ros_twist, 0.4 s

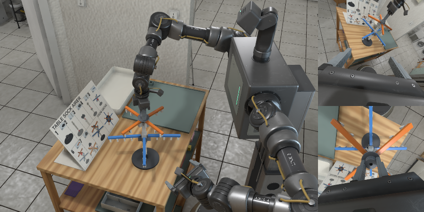R 523 -79 321, 0 0 -100, -25 97 0, 30. L 370 323 389, 34 -79 -52, -77 -55 33, 110. Base. Camera 449 1087 1368, 0 -76 -65, -100 1 -1

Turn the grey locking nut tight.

right_twist: {linear: {x: 0.000, y: 0.000, z: 0.001}, angular: {x: 0.00, y: 0.00, z: 0.12}}
right_gripper: {position: 0.043}
left_twist: {linear: {x: 0.000, y: 0.000, z: 0.000}, angular: {x: 0.00, y: 0.00, z: 0.00}}
left_gripper: {position: 0.110}
cmd_vel: {linear: {x: 0.000, y: 0.000}, angular: {z: 0.000}}
